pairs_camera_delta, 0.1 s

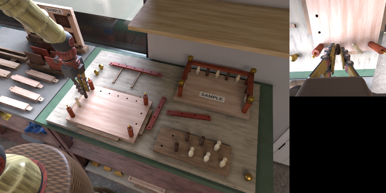R -298 -33 976, 5 63 77, -36 73 -58, 14. Camera 1623, -5 -63 -77

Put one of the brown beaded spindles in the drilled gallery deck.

position x=+0 y=+0 z=+1 rotation rx=+0.2 ry=-0.1 rz=+0.1 grip=+18
